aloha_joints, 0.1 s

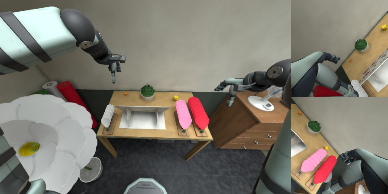R joints 160 -16 -55 114 -55 -20 -4, 449 -331 523, 0 0 -100, 100 0 0, 81, tips 13 -10 103, 18 89 104, 3 90 105, -11 90 102. L joints 151 24 53 91 64 -22 -26, 535 159 566, 0 0 -100, -100 0 0, 81, tips 13 11 103, 20 -89 104, 5 -89 105, -9 -34 56. Torso joints 839. Base. Camera 128 3 826, 71 2 -70, 3 -100 0
[2.644, 0.419, 0.930, 1.581, 1.109, -0.384, -0.445, 1.00, 0.013, 0.011, 0.103, 0.020, -0.089, 0.104, 0.005, -0.089, 0.105, -0.009, -0.034, 0.056, 2.800, -0.274, -0.961, 1.982, -0.960, -0.351, -0.073, 1.00, 0.013, -0.010, 0.103, 0.018, 0.089, 0.104, 0.003, 0.090, 0.105, -0.011, 0.090, 0.102, 0.839, 0.000, 0.000, 0.000]

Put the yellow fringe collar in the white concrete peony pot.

[2.642, 0.416, 0.929, 1.577, 1.109, -0.385, -0.446, 1.00, 0.013, 0.010, 0.103, 0.019, -0.089, 0.104, 0.005, -0.089, 0.105, -0.009, -0.033, 0.057, 2.798, -0.271, -0.960, 1.980, -0.959, -0.352, -0.072, 1.00, 0.013, -0.010, 0.103, 0.018, 0.089, 0.104, 0.003, 0.090, 0.105, -0.011, 0.090, 0.102, 0.839, 0.027, 0.002, -0.048]
